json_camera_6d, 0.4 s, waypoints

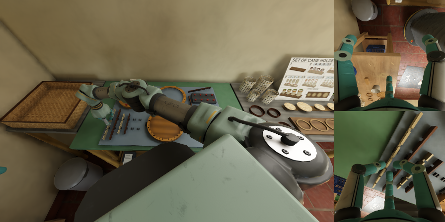R -368 59 697, -6 58 81, 100 5 3, 19, tips 0 -18 146, 15 9 145, -15 9 145. L -514 190 267, 0 61 80, 86 -40 31, 142, tips 0 82 147, 71 -41 147, -71 -41 147. Base. Head -30 53. Camera 646, 0 -61 -80
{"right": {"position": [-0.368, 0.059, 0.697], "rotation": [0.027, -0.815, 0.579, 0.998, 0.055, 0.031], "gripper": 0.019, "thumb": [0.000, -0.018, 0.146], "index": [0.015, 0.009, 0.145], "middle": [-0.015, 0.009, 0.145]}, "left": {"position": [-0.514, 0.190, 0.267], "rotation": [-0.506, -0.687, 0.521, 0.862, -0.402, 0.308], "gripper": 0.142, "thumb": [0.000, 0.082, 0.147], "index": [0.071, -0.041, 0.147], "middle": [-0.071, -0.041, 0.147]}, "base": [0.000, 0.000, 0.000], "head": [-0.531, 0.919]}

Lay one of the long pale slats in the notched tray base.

{"right": {"position": [-0.366, 0.073, 0.716], "rotation": [0.028, -0.815, 0.579, 0.998, 0.060, 0.037], "gripper": 0.013, "thumb": [0.000, -0.015, 0.144], "index": [0.010, 0.006, 0.144], "middle": [-0.010, 0.006, 0.144]}, "left": {"position": [-0.513, 0.189, 0.267], "rotation": [-0.506, -0.688, 0.520, 0.862, -0.401, 0.309], "gripper": 0.142, "thumb": [0.000, 0.082, 0.147], "index": [0.071, -0.041, 0.147], "middle": [-0.071, -0.041, 0.147]}, "base": [0.000, 0.000, 0.001], "head": [-0.530, 0.919]}
